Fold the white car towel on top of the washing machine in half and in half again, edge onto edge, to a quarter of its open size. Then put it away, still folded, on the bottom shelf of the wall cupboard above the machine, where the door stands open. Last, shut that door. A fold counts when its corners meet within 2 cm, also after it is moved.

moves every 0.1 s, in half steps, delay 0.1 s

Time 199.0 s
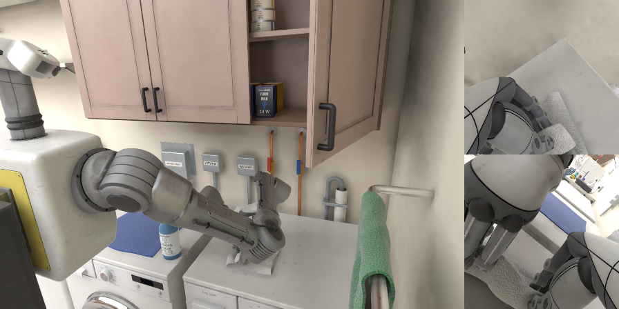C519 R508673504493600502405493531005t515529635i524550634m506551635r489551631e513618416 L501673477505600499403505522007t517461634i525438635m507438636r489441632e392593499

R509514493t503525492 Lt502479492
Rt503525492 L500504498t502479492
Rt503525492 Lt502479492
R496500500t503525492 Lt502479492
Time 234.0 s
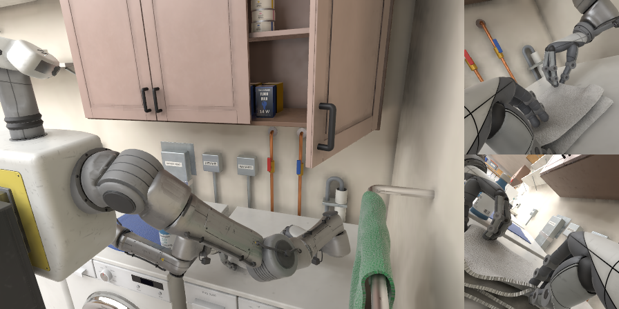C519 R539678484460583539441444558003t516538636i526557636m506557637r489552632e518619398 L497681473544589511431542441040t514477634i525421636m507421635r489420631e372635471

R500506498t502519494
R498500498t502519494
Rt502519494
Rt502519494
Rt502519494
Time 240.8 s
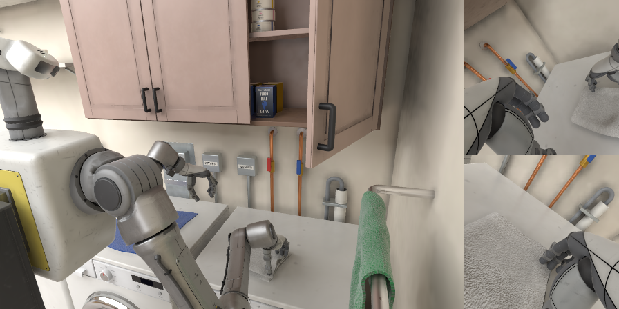C519 R529681470504600506551493586092t510497633i525606636m506606636r488606632e488642362 L467623496513599506409514462039t514477634i525422635m507422635r489421632e356588517

R498502500
Rt500499501
R498490498
R498480498
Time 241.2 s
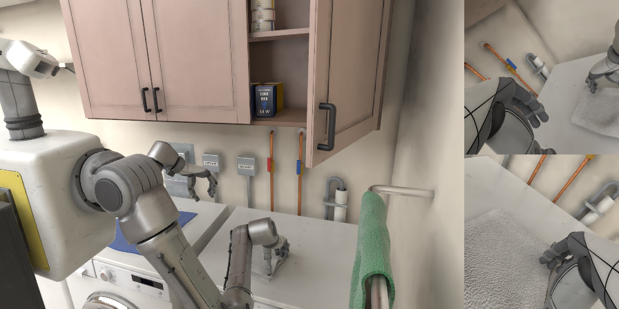C519 R529681470501600501551498586093t510497634i525606636m506606636r488606632e490641364 L467623496513599506409514462039t514477634i525422635m507422635r489421632e356588517

R496468502
R493458507502500500500t500505501i500498501m500499500r500496500
R485458513t500510501i500495501m500497500
R482466518t500511501i499494501
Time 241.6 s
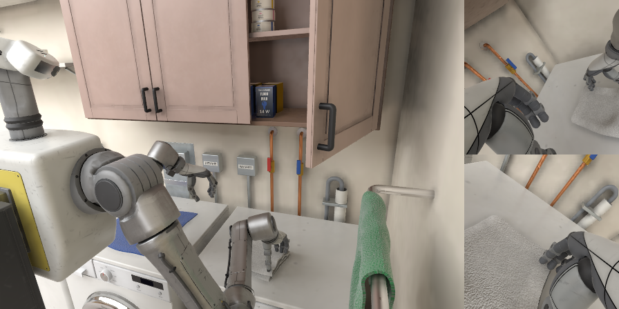C519 R529676471501600502551498586093t510497635i525605636m506606636r488605632e491641365 L467623496512599506409514462039t514477634i525422635m507422635r489421632e356588517

R487480513t499495499i500503499m500501500r500503500
Rt499492498i500504499r500504500
hold
hold
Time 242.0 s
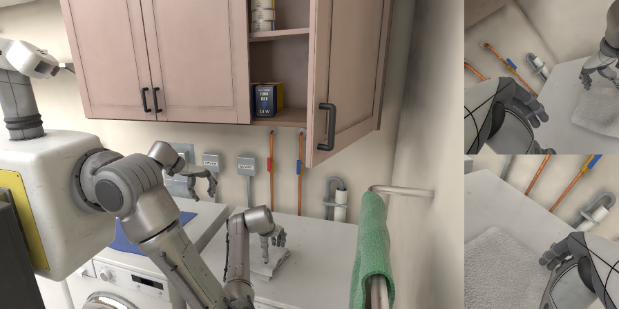C519 R526672474501600502551498586090t510499635i525605636m506605636r488605632e492641367 L467623496513599506409514462039t514477634i525422635m507422635r489421632e356588517

R499502510t500501500i500498500m500497500r500497500
R500506522500502500500t501505500i500494500m500496500r500496500
R501510528i500496500m500495500r500496500 L496498500
R503510528500504500500t501505500i500497500m500495500r500496500
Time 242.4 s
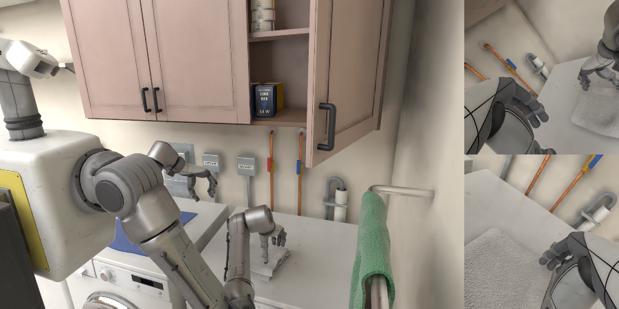C519 R527673476501600502551498586089t510498634i525603636m506603636r488603632e492641370 L467623496513599506409514462039t514477634i525422635m507422635r489421632e356588517

R502510526t501505500i500497500m500495500r500496500
R500508524500504498500r500496500
R499504514t500501500i500501500m500500499
Rt500506500i500499500m500498500
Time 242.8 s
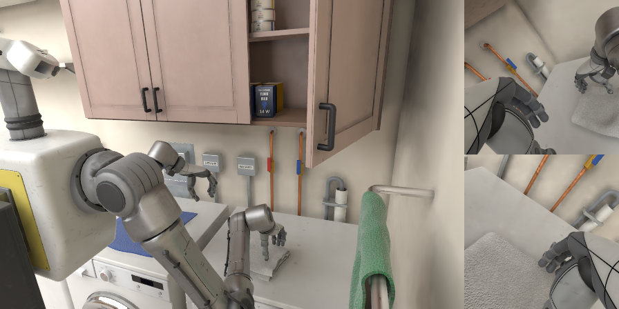C519 R528675481501600502553498585077t511504634i525598636m506598636r489599632e491642375 L467623496513599506409514462039t514477634i525422635m507422635r489421632e356588517

Rt500501500i500500499m500499500
Rt500502500i500501500m500499500
R496500498t500498500i500499500
R498512498
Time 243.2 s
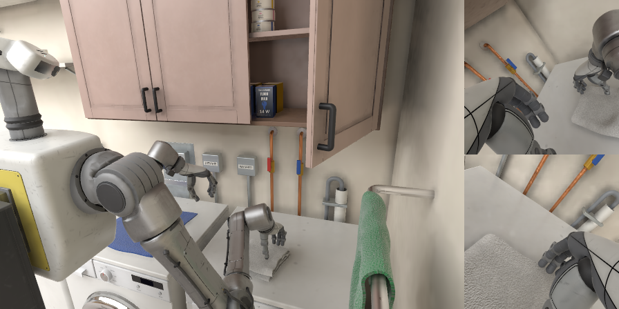C519 R528675482502600502554498584074t511507634i525598635m506597635r489598632e491642376 L467623496513599506409514462039t514477634i525422635m507422635r489421632e356588517

R498524498
R498528498t500499500
R496522500
R496512500
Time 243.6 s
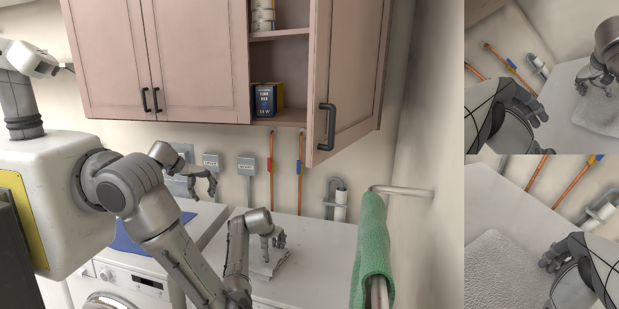C519 R528680482502600502554498584075t511506634i525597636m506597635r489598632e490643376 L467623496513599506409514462039t514477634i525422635m507422635r489421632e356588517

hold
R498500498
hold
R498502498
R498504498i501499500
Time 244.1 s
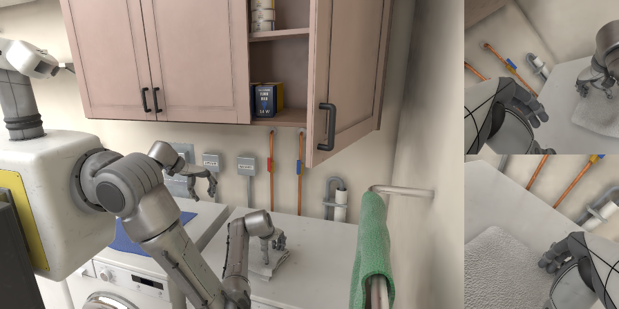C519 R528681482502600502554498584075t511505634i525597636m506597635r489598632e489643376 L467623496513599506409514462039t514477634i525422635m507422635r489421632e356588517

R498504498m501500501
R498506498
hold
hold
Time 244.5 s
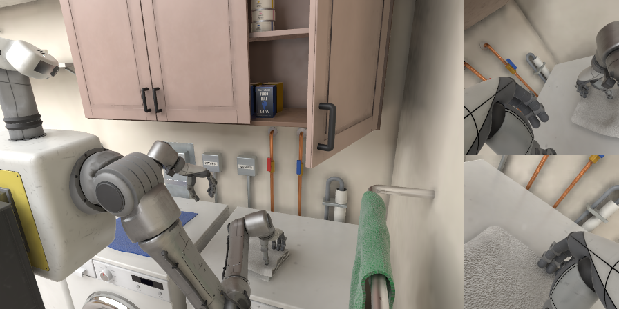C519 R528682482502600502554497584075t511505634i525597636m507596636r489598632e489643376 L467623496513599506409514462039t514477634i525422635m507422635r489421632e356588517

hold
R498506500t501504500i500497500m500497500r500497500
R498506502t501505500i500495500m500495500r500496500
R500506502502500500500r500496500
R500508504t501506500i500495500m500495500r500495500
R502508504t501506500i500495500m500495500r500495500
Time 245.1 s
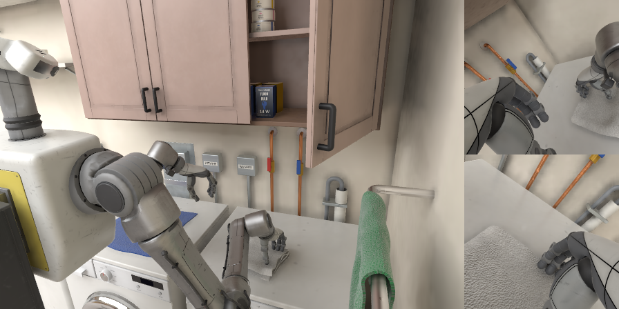C519 R528682483502600502554497584071t511506634i525594635m507593635r489594632e489643376 L467623496513599506409514462039t514477634i525422635m507422635r489421632e356588517

R502508504i500495500m500495500r500495500
R502508504t501507501i500495500m500495500r500495500
R502508504i500495500m500495500r500495500
R502508504502500500500t500502500i500495500m500495500r500495500
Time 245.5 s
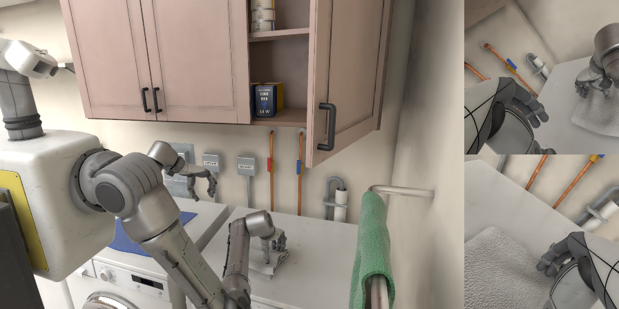C519 R529682484502600502554497584066t511506633i525589635m507588635r489588632e489643378 L467623496513599506409514462039t514477634i525422635m507422635r489421632e356588517

Rt500501500i500495500m500495500r500495500
R500508504i500495500m500495500r500495500
R502508504i500495500m500495500r500495500
R502508504i500495500m500495500r500494500
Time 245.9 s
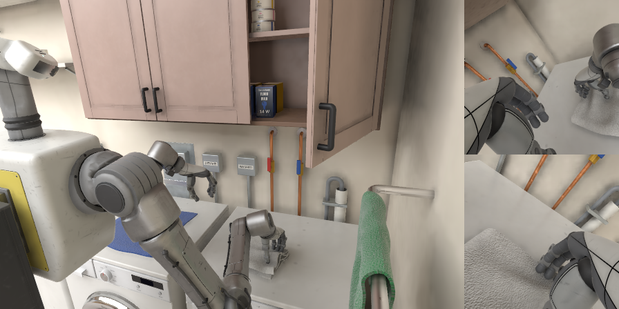C519 R529682485502600503554496584064t511504633i525584635m507583635r489583632e490643378 L467623496513599506409514462039t514477634i525422635m507422635r489421632e356588517

R502508504t500503500i500495500m500496500r500494500
R502508504502500498500i500495500m500496500r500494500
R502510502i500495500m500496500r500494500
R502510502i500495500m500496501r500494500
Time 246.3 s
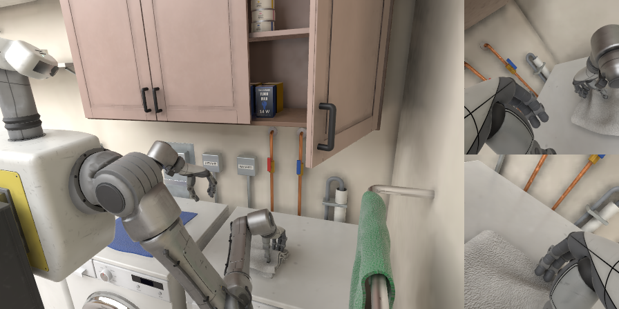C519 R530682486502600503554496584060t511503633i525579635m507578635r489576632e490643380 L467623496513599506409514462039t514477634i525422635m507422635r489421632e356588517

R502508504502500500500i500495500m500496501r500494499
R502508504i500494500m500496501r500493499
R502510504i500494500m500495500r500494499
Ri500494500m500495500r500495500
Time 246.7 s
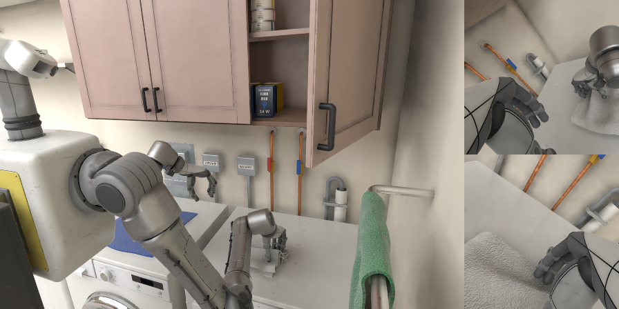C519 R531682487502600504554496584055t511503634i525574636m507573635r489569631e490643381 L467623496513599506409514462039t514477634i525422635m507422635r489421632e356588517

R500508500i500494499m500495500r500495500
Ri500493499m500495500r500495500
Rm500495500r500495500
Ri500495500m500495500r500495500
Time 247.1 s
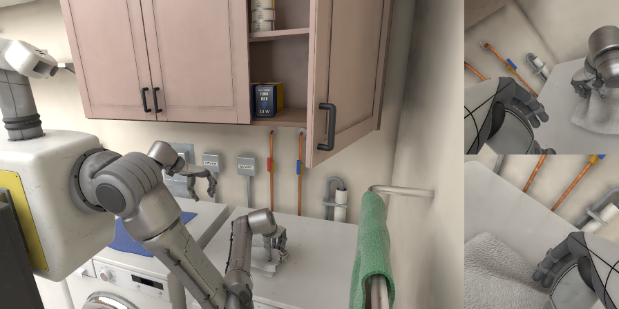C519 R531682488502600504554496584049t511503634i525568635m507567635r489564631e491642381 L467623496513599506409514462039t514477634i525422635m507422635r489421632e356588517

Ri500495500m500495500r500495500
Ri500495500m500495500r500494500
R498508496i500494500m500495500r500494500
R498506496i500494500m500495500r500494499
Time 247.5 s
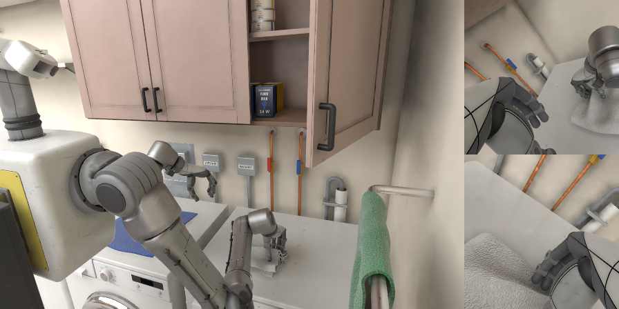C519 R531682488502600504554496584044t511503634i525564636m507563635r489558632e491642381 L467623496513599506409514462039t514477634i525422635m507422635r489421632e356588517

R498504498i500493499m500495500r500495499
Ri499492499m500494500r500496499
Ri499493499m500494500
Ri499494499m500494500
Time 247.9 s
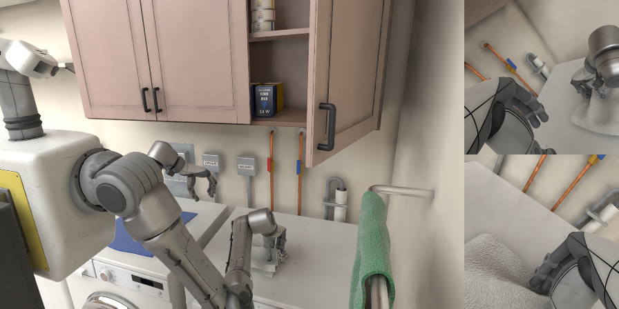C519 R531682488502600504554496584038t511503634i526558636m507557636r489553632e491642381 L467623496513599506409514462039t514477634i525422635m507422635r489421632e356588517

Rt501508501m500498499
R498506496t501518500i498492497m499496498
Rt502527498i497489495m499494496
Rt502531497i497487494m499492496
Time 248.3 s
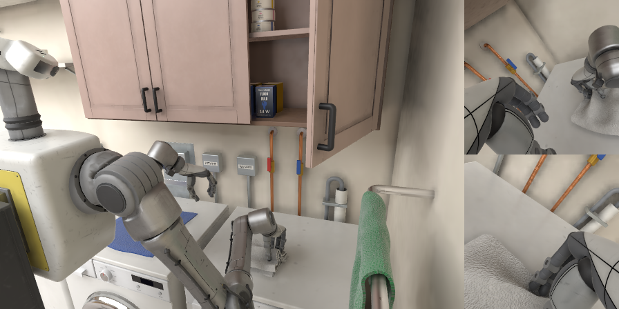C519 R531682488503600504554495584034t511504634i525553635m507554635r489552631e491642381 L467623496513599506409514462039t514477634i525422635m507422635r489421632e356588517

Rt503531496i497488495m499491497
Rt502529496
Rt502528496
Rt502528495
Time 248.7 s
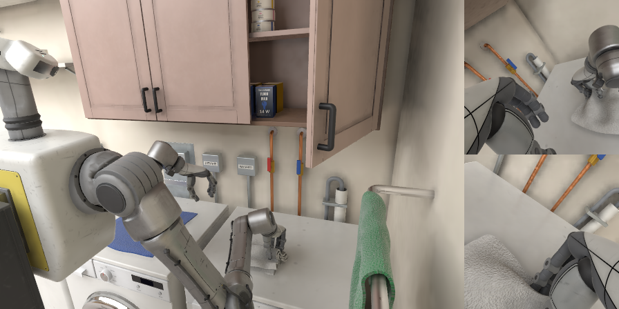C519 R531681488502600504554496584021t512513634i523548634m506552635r489552631e491642381 L467623496513599506409514462039t514477634i525422635m507422635r489421632e356588517

Rt503530495i498490495m500492496
R500504498t504537492i498486493m500490495
R500502498t504538492
Rt504538492i494489495
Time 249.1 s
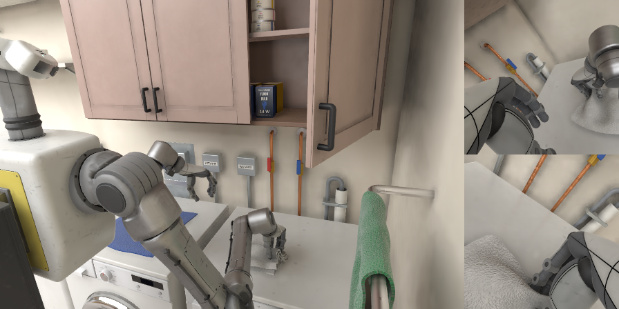C519 R531681488502600504554495584019t513514634i525547633m504551635r489552631e491642381 L467623496513599506409514462039t514477634i525422635m507422635r489421632e356588517

Rt504538491i496487493
R500502496t504537491
Rt504537490
R500502498t504537490
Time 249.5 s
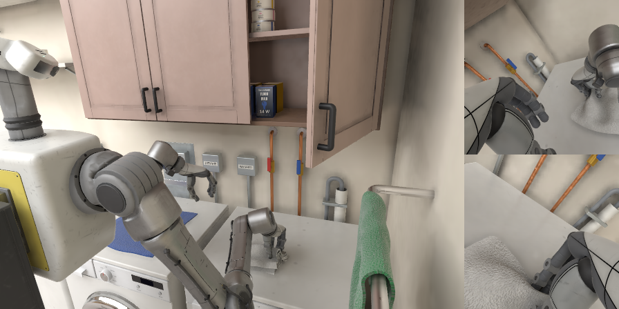C519 R531681488502600504554495584017t513516634i524548634m504552636r489552631e491642381 L467623496513599506409514462039t514477634i525422635m507422635r489421632e356588517

R498502498t504537491
Rt504536491
Rt504536491
Rt504536491
Rt504536491
Rt504536491
R498486498502500498500t504536491
R498460500502498498500t504536491
R496428502504498498500t504535491
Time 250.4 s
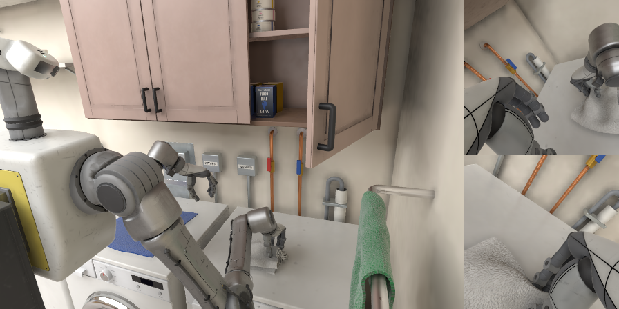C519 R531679488503600505554494584016t513518634i524549634m503552636r489552632e491642380 L467623496513599506409514462039t514477634i525422635m507422635r489421632e356588517

R495400507506498497500t503535491
R493384507506496497500t503535491
R492380505504496496500t503535491
R490380501506498495500t503534491
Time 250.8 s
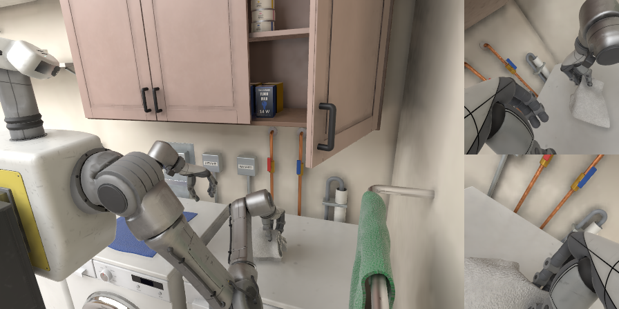C519 R530659489505600508552490585016t513519634i524549634m503552636r489552632e495640381 L467623496513599506409514462039t514477634i525422635m507422635r489421632e356588517

R488380499510500495500t503534491
R487380495511500493500t503534491
R485382493511498493500t503534491
R485382491511500493500t503534491
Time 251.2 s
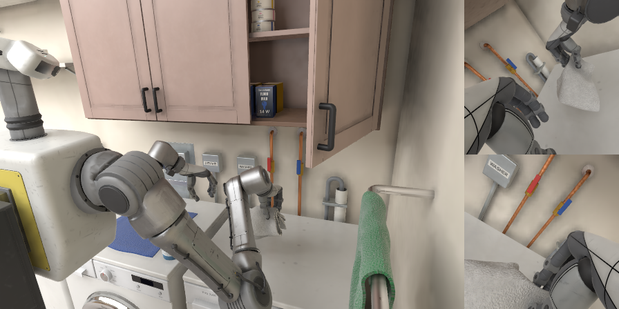C519 R529636489509598515551482584016t513519634i524550634m503552636r489553632e501636385 L467623496513599506409514462039t514477634i525422635m507422635r489421632e356588517

R485382491511500493500t503534491
R485384493511500493500t503534491
R485384493513500493500t503534491e536464537
R487382493513500493500t503533491
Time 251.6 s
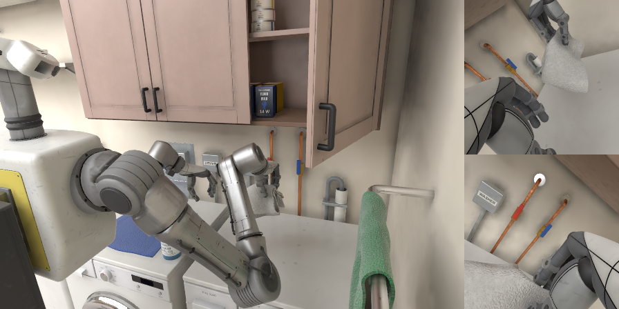C519 R526612488514596523550473582016t514520634i524550634m503552637r489553632e506631391 L467623496513599506409514462039t514477634i525422635m507422635r489421632e356588517

R491382493511500493500t503533491
R495382494511500493500t503533491
R500382498513500491500t503533491
R502382498515502491500t503533491
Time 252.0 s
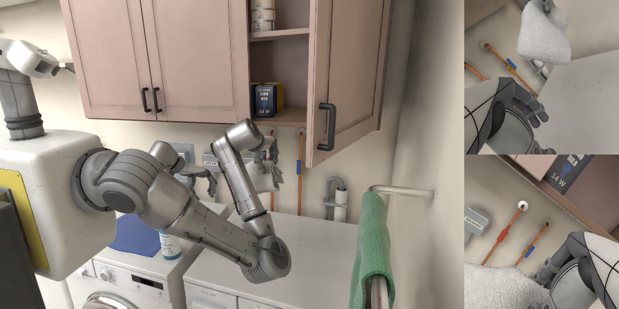C519 R526588487519593531548464580015t514520634i525551635m503553637r489553632e514622400 L467623496513599506409514462039t514477634i525422635m507422635r489421632e356588517

R504382500515502491500t503533491
R506382499515502491500t503533491m502489493
R508382499515502491500t503532491
R508384499515502491500t503532491
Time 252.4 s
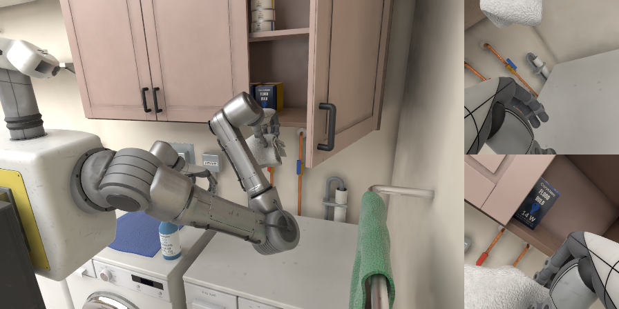C519 R528565488525588540547453575015t514521634i525551635m503553637r489553632e521610410 L467623496513599506409514462039t514477634i525422635m507422635r489421632e356588517

R508384499515502491500t503532491
R508386499513502491500t503532491
R508388499513502491500t503532491
R506404499513502493500t503532491
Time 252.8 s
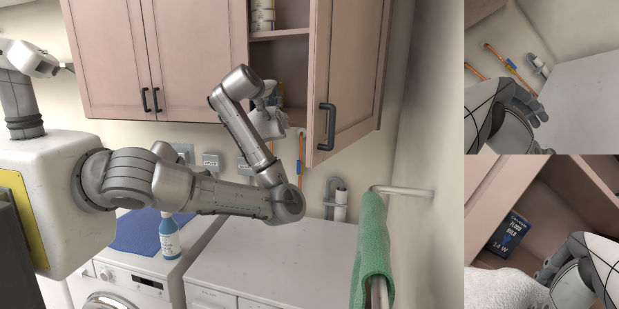C519 R530541488531583547545444569015t514521633i525551635m503553637r489553632e527595419 L467623496513599506409514462039t514477634i525422635m507422635r489421632e356588517

R502428500512502495500t503532491e515452509
R500456498t503531491e515470492
R498480498504500498500t503531491
Rt503531491
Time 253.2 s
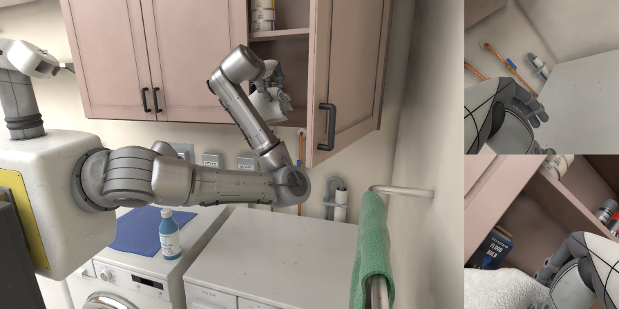C519 R532528489534579551544439566015t514522633i525551635m503553637r489553632e531583422 L467623496513599506409514462039t514477634i525422635m507422635r489421632e356588517

R496500498t503531491
Rt503531491
Rt503531491
Rt503531491
